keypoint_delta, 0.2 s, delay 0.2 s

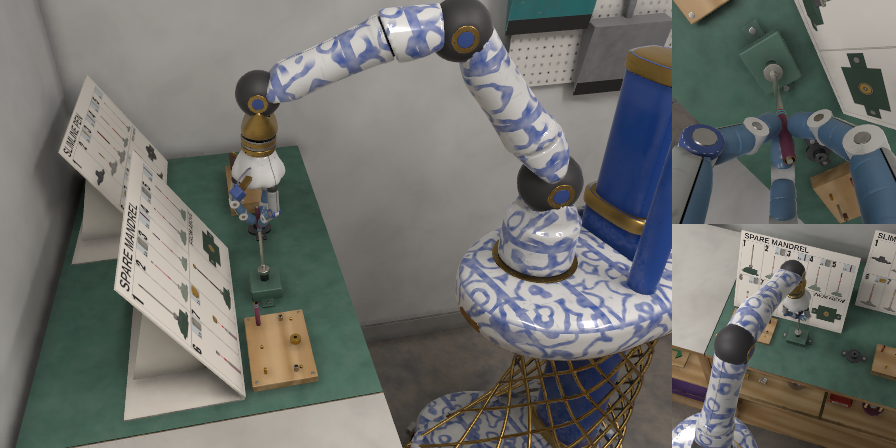R -153 624 948, -10 99 9, -68 -13 72, 6, tips 0 -11 146, 10 6 146, -9 5 147. Camera 797, -1 56 83, 100 2 0

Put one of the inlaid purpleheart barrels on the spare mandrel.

R524543475448486554459476543t500502499i498499499m504499498
